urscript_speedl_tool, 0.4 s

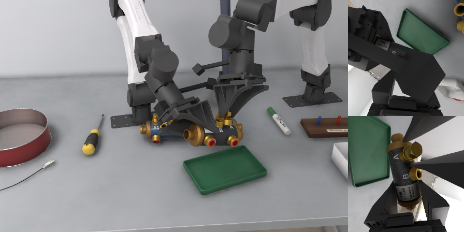R 83 499 670, 51 56 -65, 46 -82 -35, 53. L 128 473 721, -3 83 -56, 77 38 51, 33. Camera 636, 0 55 83, 100 0 0

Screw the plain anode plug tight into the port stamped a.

speedl(in_tool([-0.001, 0.000, 0.000, 0.00, 0.00, 0.00]), a=5) # right
rq_move(111) # right
speedl(in_tool([-0.005, 0.002, -0.003, 0.00, 0.01, -0.77]), a=5) # left
rq_move(231) # left
